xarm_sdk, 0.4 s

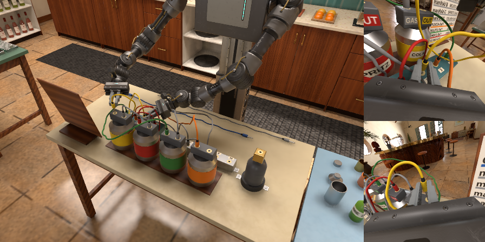R 665 -304 242, 86 49 -16, 50 -87 0, 15. L 545 -223 109, 66 -66 -36, -70 -71 0, 14. Base. Camera 1361 451 935, -67 -38 -63, -50 87 0
right.set_servo_cartesian([665.0, -303.7, 241.8, -179.1, -80.8, 28.9])
right.set_gripper_position(112)
left.set_servo_cartesian([544.6, -223.1, 109.1, 179.9, -69.1, -44.6])
left.set_gripper_position(111)
base.move(0.0, 0.0, 0.0)

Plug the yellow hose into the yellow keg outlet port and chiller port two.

right.set_servo_cartesian([665.0, -303.6, 235.7, -178.8, -80.8, 28.6])
right.set_gripper_position(0)
left.set_servo_cartesian([544.9, -222.1, 79.4, 180.2, -69.0, -46.4])
left.set_gripper_position(0)
